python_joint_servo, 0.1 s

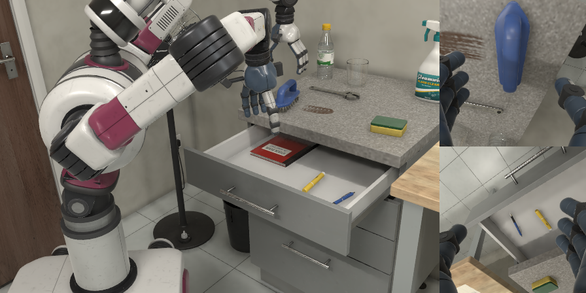R joints 146 20 74 103 -59 -78 -30, 515 -20 1043, 8 5 -100, -28 96 2, 102, tips 0 -62 145, 23 58 147, 0 58 147, -23 58 147. L joints 158 14 -20 70 3 -69 -57, 640 463 1018, 1 0 -100, -84 54 -1, 97, tips 0 58 146, 23 -59 147, 0 -57 147, -23 -59 147. Torso joints 122. Camera 405 -1100 1518, 0 89 -45, 100 -3 -7
right.servo_j([2.550, 0.349, 1.295, 1.798, -1.026, -1.362, -0.526])
right.gripper.move(0.102)
right.move_thumb(0.000, -0.062, 0.145)
right.move_index(0.023, 0.058, 0.147)
right.move_middle(0.000, 0.058, 0.147)
right.move_ring(-0.023, 0.058, 0.147)
left.servo_j([2.755, 0.246, -0.346, 1.214, 0.044, -1.196, -1.002])
left.gripper.move(0.097)
left.move_thumb(0.000, 0.058, 0.146)
left.move_index(0.023, -0.059, 0.147)
left.move_middle(0.000, -0.057, 0.147)
left.move_ring(-0.023, -0.059, 0.147)
torso.move(0.122)

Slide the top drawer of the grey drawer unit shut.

right.servo_j([2.497, 0.409, 1.255, 1.955, -1.157, -1.229, -0.593])
right.gripper.move(0.087)
right.move_thumb(0.000, -0.055, 0.145)
right.move_index(0.023, 0.046, 0.147)
right.move_middle(0.000, 0.046, 0.147)
right.move_ring(-0.023, 0.046, 0.147)
left.servo_j([2.767, 0.243, -0.348, 1.155, 0.039, -1.273, -0.997])
left.gripper.move(0.126)
left.move_thumb(0.000, 0.076, 0.145)
left.move_index(0.023, -0.070, 0.147)
left.move_middle(0.000, -0.070, 0.147)
left.move_ring(-0.023, -0.070, 0.148)
